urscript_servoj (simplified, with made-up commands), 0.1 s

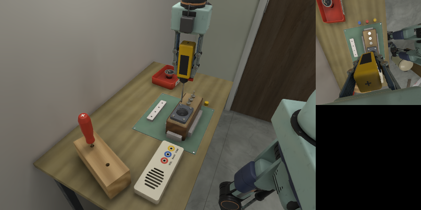R joints -14 16 -48 120 15 51 -123, 368 -188 230, -1 0 -100, -99 17 1, 41. Torso joints 437. Camera 345 359 525, 15 -76 -64, -98 -21 2
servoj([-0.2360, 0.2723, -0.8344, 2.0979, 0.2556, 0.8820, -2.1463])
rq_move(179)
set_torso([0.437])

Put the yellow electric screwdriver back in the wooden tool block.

servoj([-0.2931, 0.2415, -0.8604, 2.0734, 0.2233, 0.9297, -1.9940])
rq_move(203)
